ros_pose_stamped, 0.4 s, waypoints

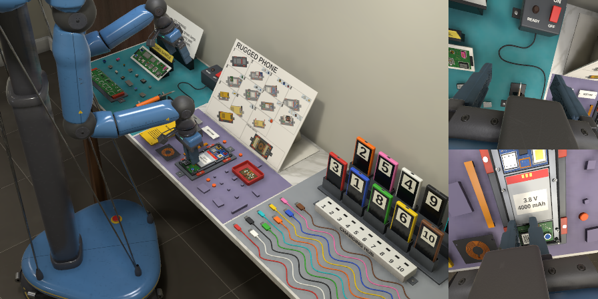R 381 -161 829, 11 5 -99, 44 -90 0, 20. L 401 269 967, 34 6 -94, 45 -89 11, 94. Base. Camera 189 -1775 2235, 14 75 -65, 98 -18 0
right_pose: {position: {x: 0.3812, y: -0.1613, z: 0.8287}, orientation: {x: -0.972, y: -0.228, z: -0.059, w: 0.012}}
right_gripper: {position: 0.0198}
left_pose: {position: {x: 0.4014, y: 0.2692, z: 0.9673}, orientation: {x: 0.956, y: 0.237, z: 0.172, w: 0.013}}
left_gripper: {position: 0.0940}
base: {forward: 0.0000, left: 0.0000, turn_left: 0.000}

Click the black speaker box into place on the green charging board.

right_pose: {position: {x: 0.3810, y: -0.1612, z: 0.8341}, orientation: {x: -0.972, y: -0.228, z: -0.060, w: 0.013}}
right_gripper: {position: 0.0307}
left_pose: {position: {x: 0.4015, y: 0.2691, z: 0.9674}, orientation: {x: 0.956, y: 0.237, z: 0.172, w: 0.013}}
base: {forward: -0.0001, left: 0.0001, turn_left: 0.000}
